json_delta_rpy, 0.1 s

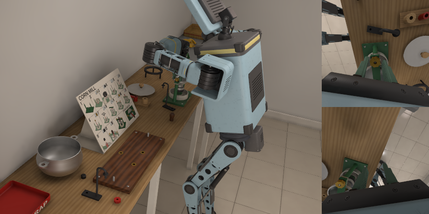R 299 -393 180, 0 0 -100, -76 -65 0, 42. L 348 -112 171, 0 -1 -100, 99 -16 0, 37. Base. Camera -445 1727 1020, 38 -80 -47, -87 -48 10

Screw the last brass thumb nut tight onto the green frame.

{"left": {"position": {"x": 0.0, "y": 0.0, "z": -0.3}, "rotation": {"roll": 0.0, "pitch": 0.3, "yaw": 11.7}}}
